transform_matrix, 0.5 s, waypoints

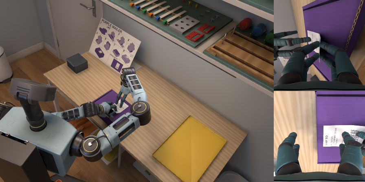R 565 -214 897, 0 1 -100, -91 41 0, 112, tips 19 -66 131, 19 66 131, -19 66 131, -19 -66 131. L 460 -167 888, 71 -29 -64, -59 26 -77, 0, tips 18 6 130, 19 -5 131, -19 -6 131, -19 6 131. Base. Camera -375 -522 2031, 66 17 -73, 34 -94 8
right matrix: -0.405 -0.914 0.001 0.565 -0.914 0.405 0.007 -0.214 -0.006 0.002 -1.000 0.897; gripper: 0.112; thumb: 0.019 -0.066 0.131; index: 0.019 0.066 0.131; middle: -0.019 0.066 0.131; ring: -0.019 -0.066 0.131
left matrix: -0.391 -0.588 0.708 0.460 -0.920 0.260 -0.293 -0.167 -0.012 -0.766 -0.642 0.888; gripper: 0.000; thumb: 0.018 0.006 0.130; index: 0.019 -0.005 0.131; middle: -0.019 -0.006 0.131; ring: -0.019 0.006 0.131
base: 0.000 0.000 0.000

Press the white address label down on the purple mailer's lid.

right matrix: -0.405 -0.914 0.001 0.565 -0.914 0.405 0.006 -0.214 -0.006 0.002 -1.000 0.897; index: 0.019 0.065 0.131
left matrix: -0.398 -0.586 0.705 0.453 -0.917 0.265 -0.298 -0.166 -0.012 -0.766 -0.643 0.887; thumb: 0.018 -0.001 0.127; index: 0.019 0.009 0.123; middle: -0.019 0.009 0.123; ring: -0.019 -0.010 0.123
